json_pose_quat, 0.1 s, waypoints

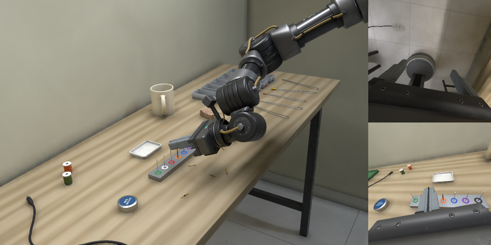R 550 -623 72, 27 -89 -37, -96 -29 0, 2. L 510 -53 223, 0 0 -100, 0 -100 0, 110. Camera 1218 -20 562, -69 -58 -43, -63 78 -5
{"right": {"position": [0.550, -0.623, 0.072], "rotation": [0.333, 0.665, -0.495, 0.449], "gripper": 0.002}, "left": {"position": [0.510, -0.053, 0.223], "rotation": [0.001, -1.000, 0.000, 0.000], "gripper": 0.110}}

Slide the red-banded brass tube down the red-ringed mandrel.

{"right": {"position": [0.550, -0.622, 0.066], "rotation": [0.332, 0.666, -0.495, 0.449], "gripper": 0.000}}
